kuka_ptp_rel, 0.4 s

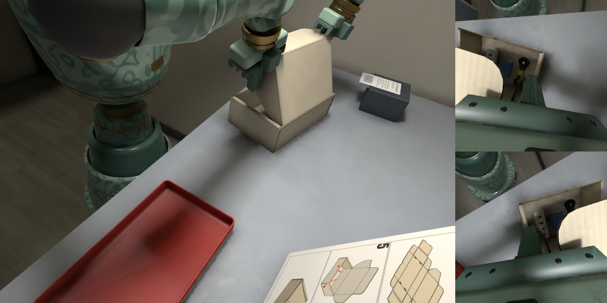R joints 97 34 -95 112 -111 81 -100, 426 -55 958, -3 30 -95, 45 85 26, 0. L joints 79 27 -64 73 135 -133 69, 530 160 958, -25 -16 -95, 38 89 -25, 0. Torso joints 314. Base. Camera 531 -589 1263, -18 70 -69, 93 35 10

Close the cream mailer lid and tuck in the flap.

R: PTP_REL {A1 1.13, A2 -1.89, A3 -4.35, A4 6.32, A5 -12.81, A6 -0.42, A7 10.36}
L: PTP_REL {A1 -7.97, A2 5.02, A3 6.95, A4 11.54, A5 -11.74, A6 8.79, A7 -4.99}
L: GRIP(0.1)
